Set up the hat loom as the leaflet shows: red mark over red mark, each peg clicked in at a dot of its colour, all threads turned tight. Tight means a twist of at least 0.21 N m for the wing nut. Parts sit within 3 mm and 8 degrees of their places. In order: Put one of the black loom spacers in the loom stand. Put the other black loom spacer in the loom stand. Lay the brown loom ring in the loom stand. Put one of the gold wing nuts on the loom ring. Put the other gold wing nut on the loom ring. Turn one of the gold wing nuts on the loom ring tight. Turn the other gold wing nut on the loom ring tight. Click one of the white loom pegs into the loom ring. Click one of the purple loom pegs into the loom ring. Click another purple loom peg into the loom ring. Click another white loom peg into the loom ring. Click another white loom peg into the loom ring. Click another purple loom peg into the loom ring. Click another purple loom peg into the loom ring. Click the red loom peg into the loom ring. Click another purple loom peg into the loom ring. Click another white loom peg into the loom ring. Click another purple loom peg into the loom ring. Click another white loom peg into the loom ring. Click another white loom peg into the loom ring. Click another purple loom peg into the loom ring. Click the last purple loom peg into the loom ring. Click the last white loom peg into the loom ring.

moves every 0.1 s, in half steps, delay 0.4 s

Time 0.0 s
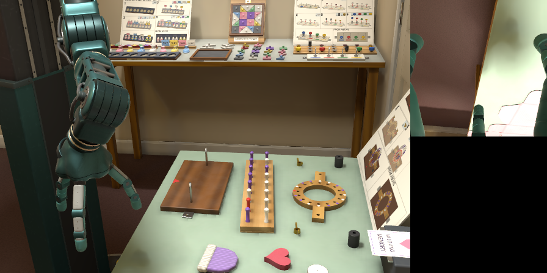C523 R442620437500600500585500447147t500416653i573542653m427542653e437548489

hold
R512500503500496500500t500506500i495497500m505497500
R529498507500488500500t500512500i490494500m510494500
R556498516500478500500t500511500i490494500m510494500
R578498525500466500500t500509500i491495500m509495500
R598498535500454500500t500506500i491495500m509495500
R612498543500446500500t500505500i491495500m509495500
R616498553500442500500t500505500i491495500m509495500
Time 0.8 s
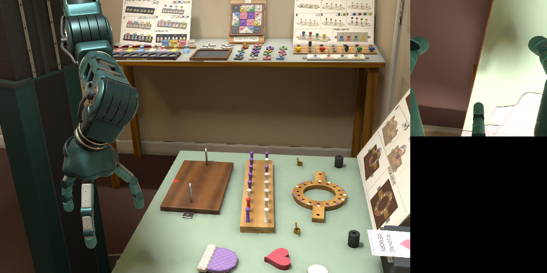C523 R448620439500600500589500455130t500426653i564537653m436537653e440549491

R612498558500442500500t500507500i491495500m509495500
R608498567500444500500t500508500i491495500m509495500
R603498576501444498500t500508500i490494500m510494500
R594500586501442498500t500508500i490494500m510494500
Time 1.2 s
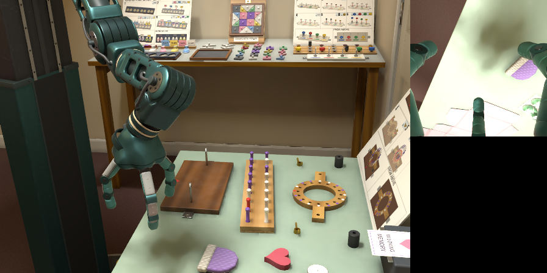C523 R471619448500600500600500493109t500434653i553531653m447531653e452553501

R586498592500442500500t500508500i490494500m510494500
R577498602500444500500t500508500i490494500m510494500
R567500607501444498500t500509500i489494500m511494500
R556502614501442498500t500512500i489494500m511494500
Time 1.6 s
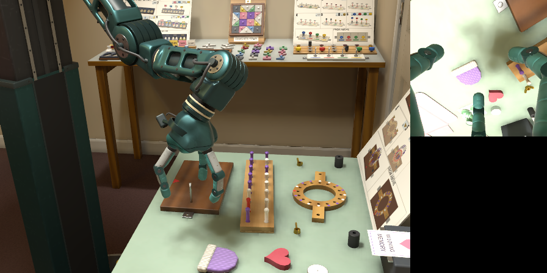C523 R494619464500600500594500535085t500444653i542524653m458524653e461557514

R545500617501442498500t500512500i490494500m510494500
R535500621500444500500t500513500i495497500m505497500
R529502623500444500500t500513499i496498499m504498499
R524502624502442501500t500504499i494496498m506496498
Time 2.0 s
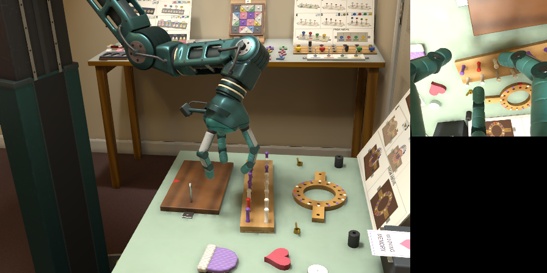C523 R509619487500600500570500572059t500455653i530517653m470517653e463565531

R523502621502442499500t500510496i484491493m516490493
R523502621502442499500t500504500i500500501m500500501
R522502623500444500500t500507499i495497498m505497498
R522502623500444500500t500497502i508505503m492505503
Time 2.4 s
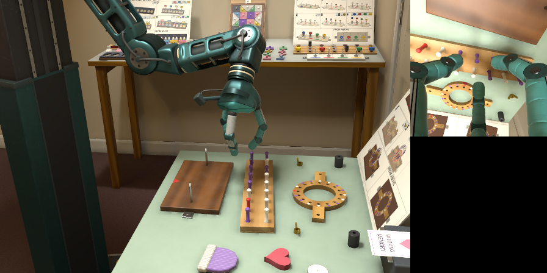C523 R517619518499600500527501596036t500469652i521512652m479512652e458571546

R525504622502442501500t500499501
R527504622502442499500
R529504623502444499500
R529504621502444501500
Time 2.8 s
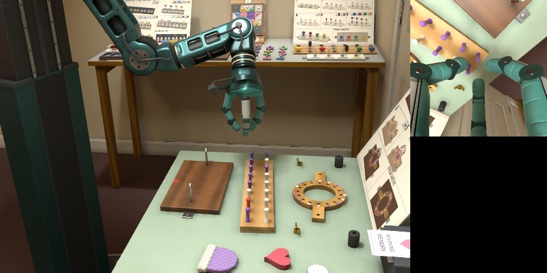C523 R521619541500600499490501599026t500475651i517510650m483510650e454574557

R531506622502442501500
R533506622502444499500
R535506621502446499500
R533506608502450499500
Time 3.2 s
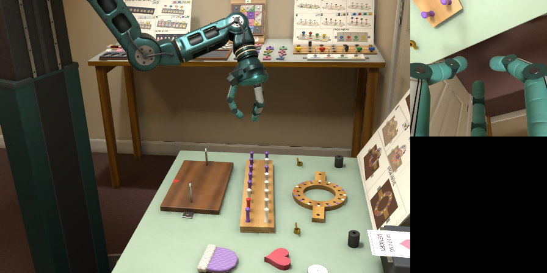C523 R528621571499600499444500583035t500474652i523513652m477513652e455573566

R528506589502458499500
R522504567502470499500
R517502549502480499500
R511502528501488498500
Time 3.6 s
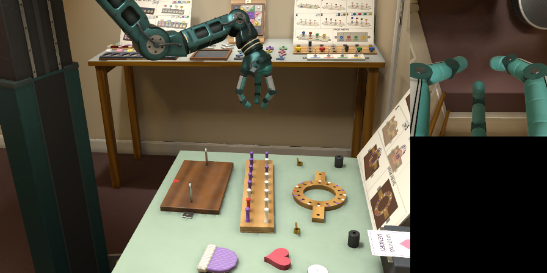C523 R534622594499600499418500558036t500474652i523513652m477513652e460568576

R505500510
hold
hold
hold
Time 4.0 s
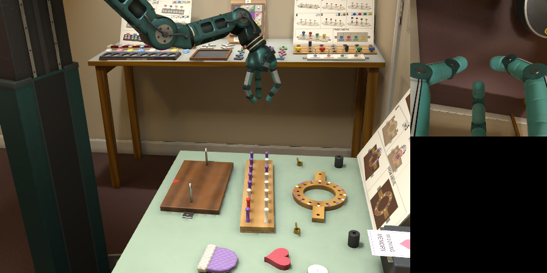C523 R538623606500600500409500542036t500474652i523513652m477513652e464563582

hold
B500500499
B500500495
B501500486
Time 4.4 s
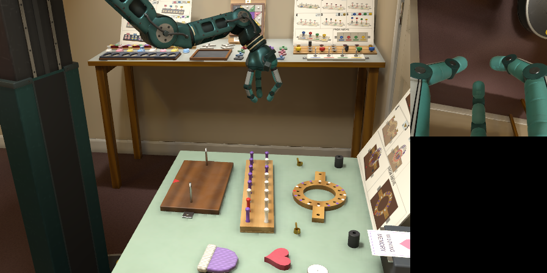C523 R538623605500600500409500542036t500474652i523513652m477513652e464563582

B502500476
B503500467
R501500496 B504500458
B504500450
B504500443
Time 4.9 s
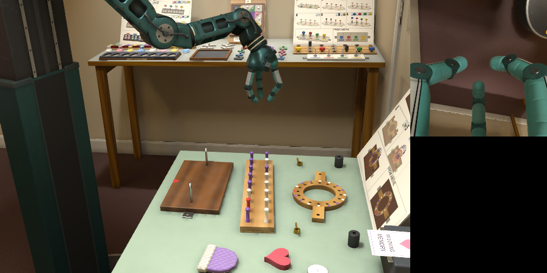C523 R539623602500600500411500545036t500474652i523513652m477513652e465563579

B505500437
R499500498 B506500431
B506500426
B506500423
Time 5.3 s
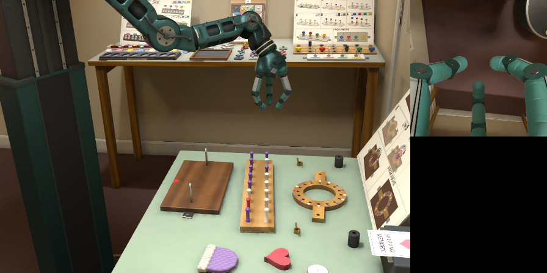C523 R544623581500600500417500556036t500474652i523513652m477513652e467563568

B507500421
B507500419
B507500418
B507499419
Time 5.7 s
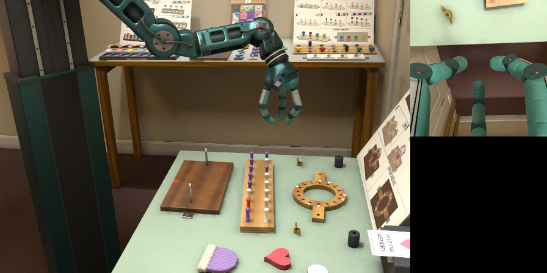C523 R546623544500600500433500575036t500474652i523513652m477513652e468563551

B506499421
B506500424
B506500428
B506500433
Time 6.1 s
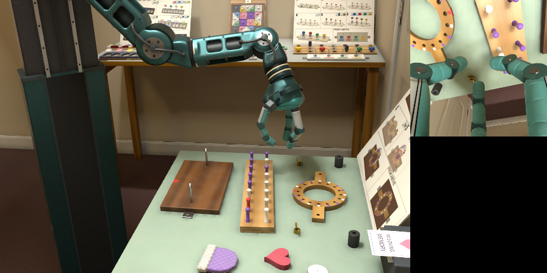C523 R540623511500600500451500587036t500474652i523513652m477513652e465563533

B505500440
B504500447
B504500455
R501498502 B503500463
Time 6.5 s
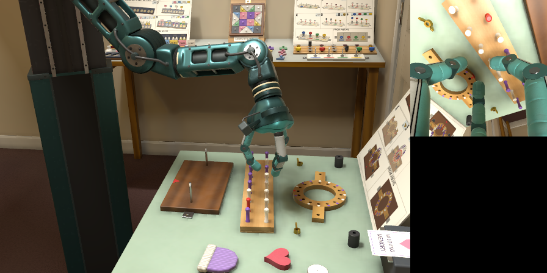C523 R526623479500600500472500596036t500474652i523513652m477513652e458563517

B503500472
R501500502 B502500481
B501500491
R501500502 B501500500
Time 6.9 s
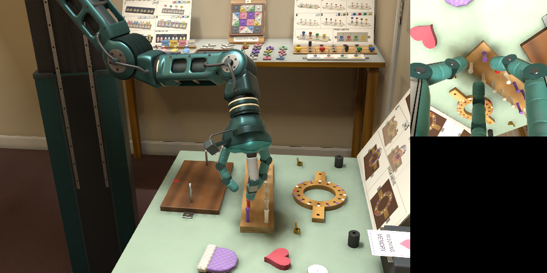C523 R512623458500600500488500599036t500474652i523513652m477513652e452563508

B505500509
B510500519
B515500528
R501502496502498501500 B520501536
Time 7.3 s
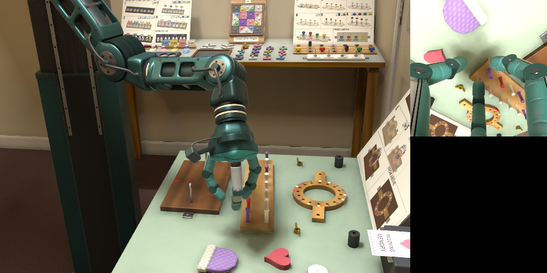C523 R508623454500600500492500600036t500474652i523513652m477513652e450563506

B525501543
R502502499500500500500 B529501549
R502500501 B533501556
B536502564
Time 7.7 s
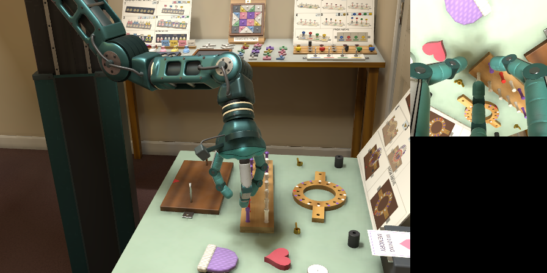C523 R514622456500600500485500599036t500474652i523513652m477513652e454563504

B539502570
B542503573
B544503577
R502502501 B545503579
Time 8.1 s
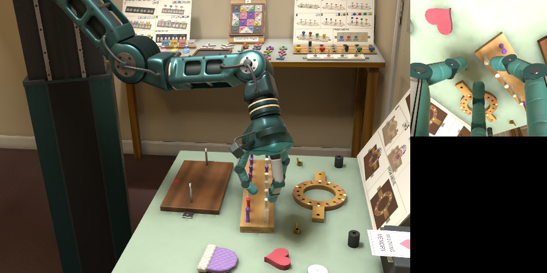C523 R532622463500600500467500594036t500474652i523513652m477513652e463563499

B546503580
B546504581
B546504581
B545504579
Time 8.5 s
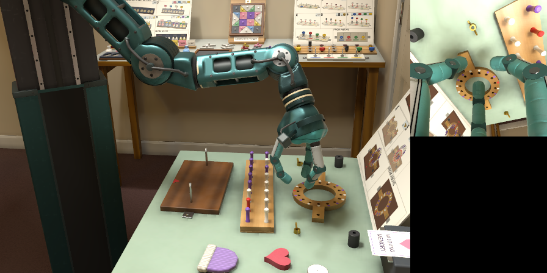C523 R551623476500600500446500584036t500474652i523513652m477513652e476563496

B544503576
B542503573
B540503569
B537503564
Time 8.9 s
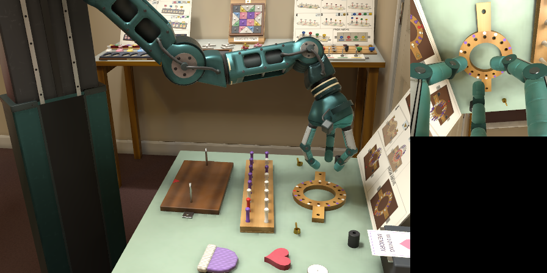C523 R568623495500600500427500568036t500474652i523513652m477513652e490563495

B533502557
B529502550
R498498499 B525502544
B521502536
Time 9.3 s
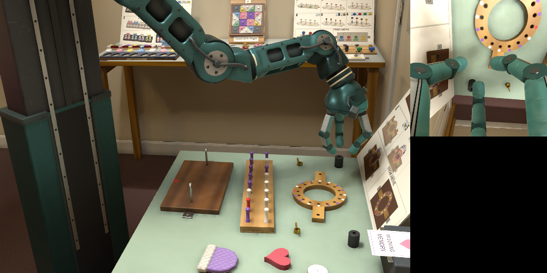C523 R578623512500600500415500553036t500474652i523513652m477513652e503563497

R499500498 B516501527
B511501518
B506501511
R498498499
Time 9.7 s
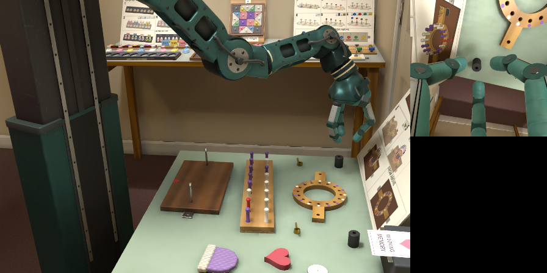C523 R583623526500600500408500539036t500474652i523513652m477513652e510563500

hold
hold
hold
hold
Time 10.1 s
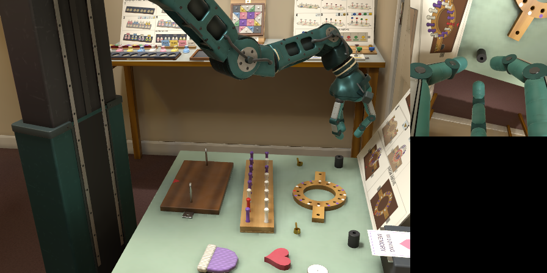C523 R585623530500600500406500535036t500474652i523513652m477513652e512563501

hold
hold
R496514505500494500500 B500500500
R495532511500488500500
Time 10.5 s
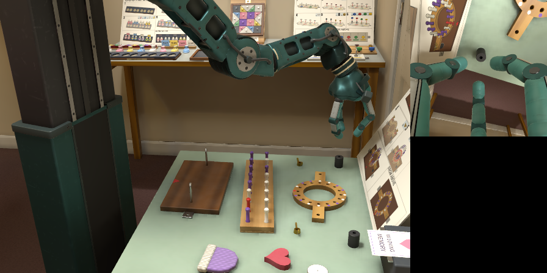C523 R584623530500600500406500535036t500474652i523513652m477513652e512563501

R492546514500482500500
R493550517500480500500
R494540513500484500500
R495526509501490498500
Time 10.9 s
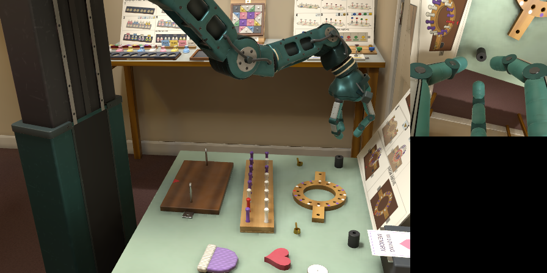C523 R584626531500600500405500531036t500474652i523513652m477513652e512563501

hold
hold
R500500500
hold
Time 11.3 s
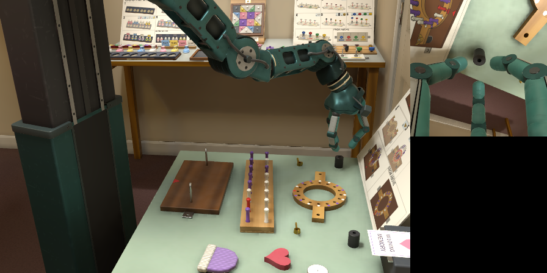C523 R583634534500600500402500520036t500474652i523513652m477513652e512563502

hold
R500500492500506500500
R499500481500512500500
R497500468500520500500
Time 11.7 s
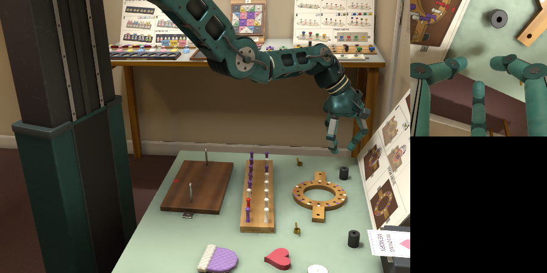C523 R582635534500600500402500519036t500474652i523513652m477513652e511564502

R497500460500528500500
R496502455500532500500
R495502453500534500500
R495500459499530502500
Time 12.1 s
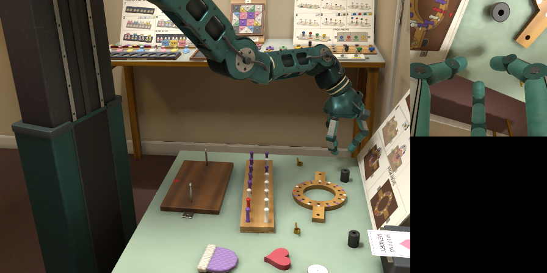C523 R582635532500600500403500525036t500474652i523513652m477513652e511565500

R497500468499524502500
R499502477500516500500
R498502485498510499500
hold
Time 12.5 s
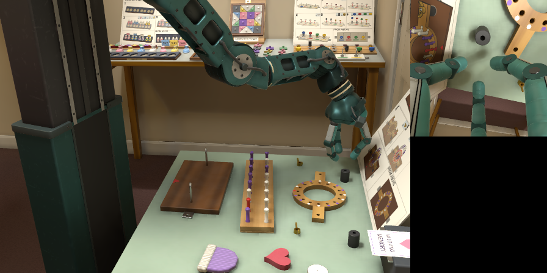C523 R581635521500600500413500550036t500474652i523513652m477513652e510567497

hold
hold
R501498496500508500500
R500498492500516500500
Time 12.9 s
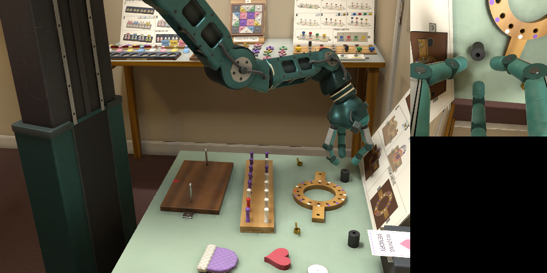C523 R581636517500600500418500557036t500474652i523513652m477513652e510567496

R500500487500522500500
R500502485500524500500
R501500488500520500500
R502498494500512500500
